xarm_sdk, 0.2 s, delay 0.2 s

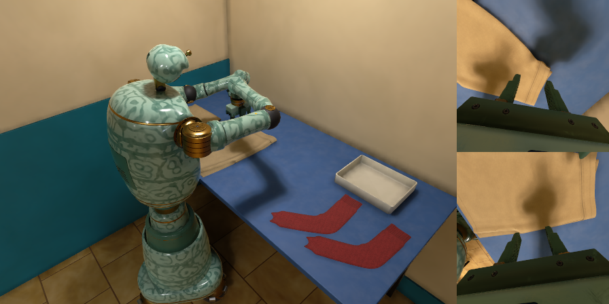R 454 12 970, -1 0 -100, 100 -2 -1, 50. L 602 131 922, 2 -12 -99, 99 13 1, 50. Base. Camera -351 -990 1778, 47 64 -61, 79 -61 -4
right.set_servo_cartesian([454.1, 12.1, 969.8, -179.3, 0.2, 88.6])
right.set_gripper_position(390)
left.set_servo_cartesian([601.8, 131.0, 921.9, 179.5, 6.9, 97.2])
left.set_gripper_position(390)
base.move(0.0, 0.0, 0.0)

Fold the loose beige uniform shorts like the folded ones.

right.set_servo_cartesian([521.6, -14.7, 948.9, -179.8, -0.5, 87.4])
left.set_servo_cartesian([611.0, 123.7, 906.5, 179.4, 5.1, 94.3])
base.move(0.0, -0.1, 0.0)
